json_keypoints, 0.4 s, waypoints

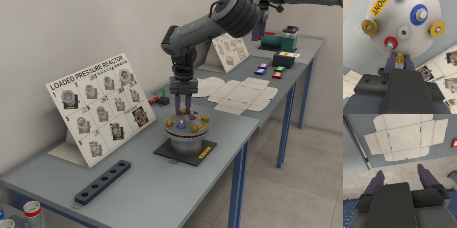R 200 -270 1099, 0 0 -100, 0 -100 0, 94. L 292 322 943, 0 0 -100, 83 56 0, 26. Base. Camera -233 1426 1510, 41 -80 -43, -89 -46 1
{"right": {"points": [200.2, -269.8, 1219.0, 200.3, -212.7, 1099.0, 200.2, -326.7, 1099.0]}, "left": {"points": [292.1, 321.6, 1063.2, 311.6, 335.1, 943.3, 273.2, 309.1, 943.1]}, "base": [0.0, 0.0, 0.000]}

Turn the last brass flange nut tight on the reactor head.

{"right": {"points": [200.4, -269.7, 1219.4, 200.4, -212.7, 1099.4, 200.4, -326.7, 1099.4]}, "left": {"points": [291.9, 320.9, 1063.1, 322.8, 324.2, 943.2, 261.6, 319.7, 943.0]}}
